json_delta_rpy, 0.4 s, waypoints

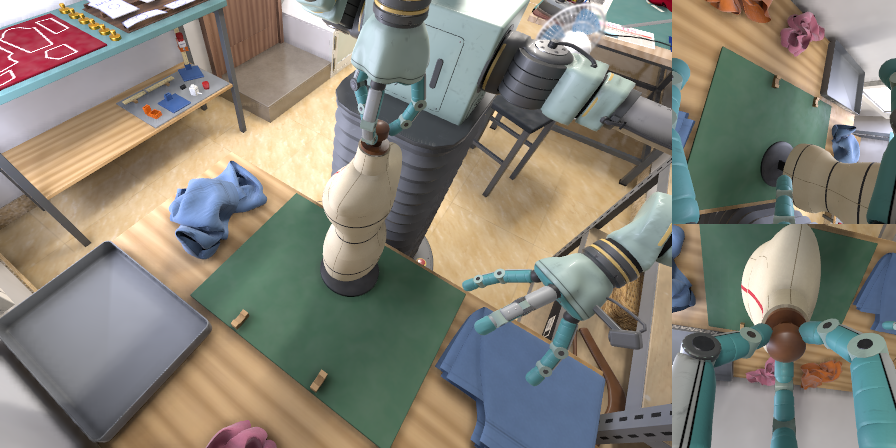R 389 72 456, 0 0 -100, 33 94 0, 26, tips 0 -20 146, 20 12 146, -18 11 146. L 487 355 307, 66 -40 -64, 54 -34 77, 142, tips 0 88 143, 76 -43 144, -76 -43 144. Base. Camera 758 234 767, -50 -29 -82, -57 82 6

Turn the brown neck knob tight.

{"right": {"position": {"x": -0.2, "y": -0.2, "z": 1.4}, "rotation": {"roll": 0.0, "pitch": 0.0, "yaw": 3.1}, "grip": 0.22, "thumb": {"thumb_x": 0.0, "thumb_y": -3.0, "thumb_z": 0.4}, "index": {"index_x": 2.7, "index_y": 1.4, "index_z": 0.3}, "middle": {"middle_x": -2.9, "middle_y": 1.5, "middle_z": 0.4}}, "left": {"position": {"x": -0.2, "y": 0.1, "z": 0.1}, "thumb": {"thumb_x": 0.0, "thumb_y": 0.4, "thumb_z": 0.8}, "index": {"index_x": 0.7, "index_y": -0.5, "index_z": -0.4}, "middle": {"middle_x": -0.1, "middle_y": 0.0, "middle_z": -0.1}}}
